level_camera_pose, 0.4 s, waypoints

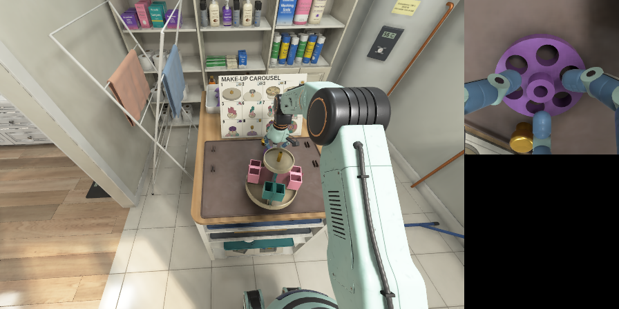R 193 639 563, 0 100 0, -98 0 -18, 41, tips 0 -28 146, 25 15 146, -25 15 146. Base. Camera 1533, 0 76 64, 100 0 0
R548660391500600500402500482041t500500500i500500500m500500500 B500500500

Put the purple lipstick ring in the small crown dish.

R548662391500600500402500482036t500505500i496497500m504497500
